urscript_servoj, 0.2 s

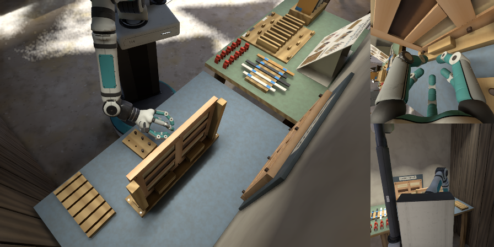R joints 28 50 103 80 62 50, 636 -64 112, 48 73 -49, -52 -21 -83, 41, tips 0 -28 146, 27 -9 147, 17 23 146, -17 23 147, -27 -8 147. Torso joints 649. Base. Camera 1084 -243 934, -46 27 -85, 44 90 5
servoj([0.4972, 0.8649, 1.7926, 1.3897, 1.0846, 0.8752])
rq_move(190)
set_thumb([0.000, -0.028, 0.146])
set_index([0.027, -0.009, 0.147])
set_middle([0.017, 0.023, 0.146])
set_ring([-0.017, 0.023, 0.147])
set_little([-0.027, -0.008, 0.147])
set_torso([0.649])
set_base([0.000, 0.000, 0.0000])

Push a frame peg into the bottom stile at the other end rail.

servoj([0.4597, 0.8338, 1.7569, 1.0672, 1.0799, 1.1271])
set_base([0.000, 0.000, -0.0001])
